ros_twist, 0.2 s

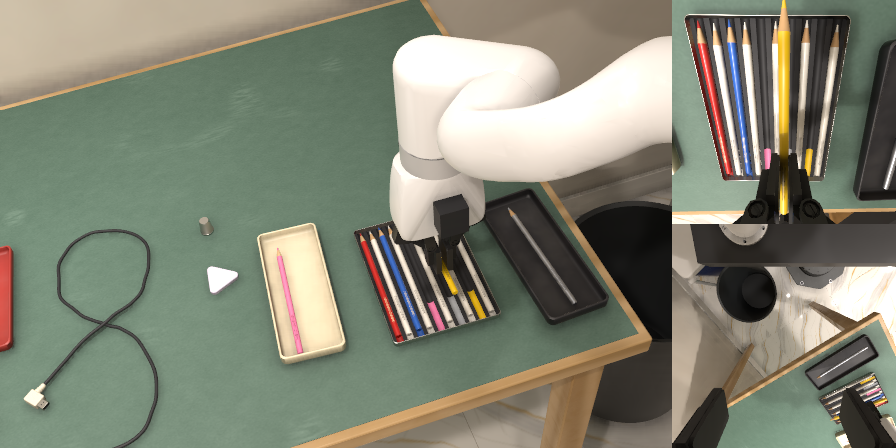R 309 -232 278, 0 0 -100, 0 100 0, 89. L 541 5 74, -3 5 -100, -84 -55 0, 6. Camera 391 596 846, 28 -59 -76, -94 -31 -11

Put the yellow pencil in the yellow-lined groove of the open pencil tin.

right_twist: {linear: {x: 0.000, y: 0.000, z: 0.000}, angular: {x: 0.00, y: 0.00, z: 0.00}}
right_gripper: {position: 0.089}
left_twist: {linear: {x: -0.087, y: -0.043, z: -0.059}, angular: {x: 0.02, y: 0.04, z: 0.00}}
left_gripper: {position: 0.000}
